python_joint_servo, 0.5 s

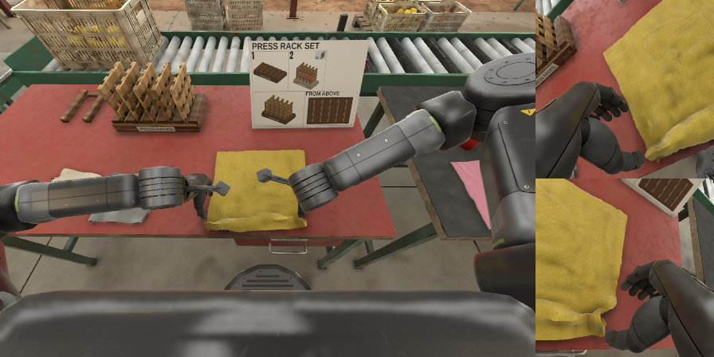R joints 93 25 -121 131 53 -87 133, 315 -103 885, -17 0 -99, 92 -36 -16, 60, tips 15 9 124, 21 84 125, 4 84 125, -13 85 122, -28 87 109. L joints 57 56 -84 138 35 -85 84, 314 177 884, -18 0 -98, -98 -2 18, 60, tips 15 -9 124, 21 -84 125, 4 -85 125, -12 -85 122, -27 -86 110. Torso joints 338. Base. Head 0 57. Camera 67 1 1415, 53 0 -85, 0 -100 0
right.servo_j([1.631, 0.432, -2.111, 2.280, 0.918, -1.527, 2.325])
right.gripper.move(0.060)
right.move_thumb(0.015, 0.009, 0.124)
right.move_index(0.021, 0.084, 0.125)
right.move_middle(0.004, 0.084, 0.125)
right.move_ring(-0.013, 0.085, 0.122)
right.move_little(-0.028, 0.087, 0.109)
left.servo_j([1.002, 0.985, -1.473, 2.409, 0.604, -1.490, 1.461])
left.gripper.move(0.060)
left.move_thumb(0.015, -0.009, 0.124)
left.move_index(0.021, -0.084, 0.125)
left.move_middle(0.004, -0.085, 0.125)
left.move_ring(-0.012, -0.085, 0.122)
left.move_little(-0.027, -0.086, 0.110)
torso.move(0.338)
base.move(0.000, 0.000, 0.000)
head.move(0.001, 1.002)

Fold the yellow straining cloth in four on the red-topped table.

right.servo_j([1.646, 0.469, -2.133, 2.252, 0.842, -1.458, 2.228])
right.gripper.move(0.043)
right.move_thumb(0.015, 0.020, 0.124)
right.move_index(0.021, 0.079, 0.125)
right.move_middle(0.004, 0.081, 0.125)
right.move_ring(-0.013, 0.081, 0.122)
right.move_little(-0.028, 0.083, 0.109)
left.servo_j([1.007, 0.965, -1.463, 2.354, 0.582, -1.461, 1.438])
left.gripper.move(0.044)
left.move_thumb(0.015, -0.019, 0.124)
left.move_index(0.021, -0.079, 0.125)
left.move_middle(0.004, -0.082, 0.125)
left.move_ring(-0.012, -0.081, 0.122)
left.move_little(-0.027, -0.082, 0.110)
head.move(0.004, 1.001)
